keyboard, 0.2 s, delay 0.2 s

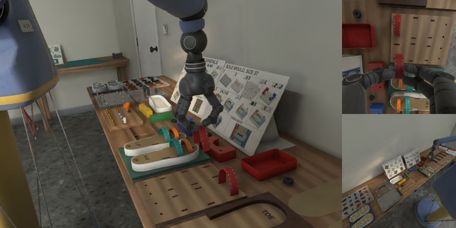R 59 338 860, 0 100 0, -94 0 -34, 17, tips 0 -21 158, 15 18 161, -15 19 160. Base. Camera 474, -3 32 95, 100 9 0

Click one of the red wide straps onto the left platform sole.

> a33 w34 j1 x15
